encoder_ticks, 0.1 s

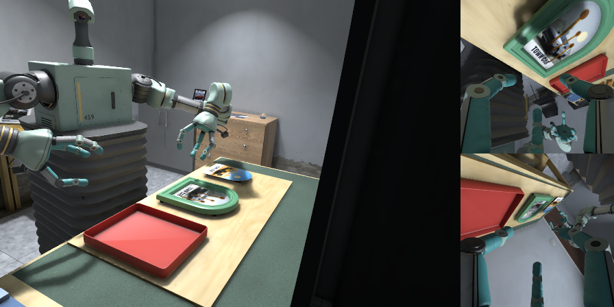R joints -1 70 6 135 -81 60 103, 355 -201 197, 28 87 -41, -26 48 84, 82, tips 0 -52 147, 41 23 147, -41 24 147. L joints 62 51 -47 121 -112 108 31, 397 153 156, -8 -52 -85, 100 -3 -8, 80, tips 0 50 147, 41 -23 147, -41 -23 147. Torso joints 334. Base. Camera 984 -553 443, -50 82 -30, 84 54 8
2037,2844,2121,3582,1126,2731,3216,82,0,-52,147,41,23,147,-41,24,147,2751,2626,1511,3423,774,3279,2402,80,0,50,147,41,-23,147,-41,-23,147,334,0,0,2048

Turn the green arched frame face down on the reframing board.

2300,2737,1847,3590,968,2770,3353,74,0,-47,146,36,20,146,-36,21,146,2708,2632,1569,3453,745,3294,2740,75,0,46,146,38,-21,146,-38,-21,146,334,0,0,2048
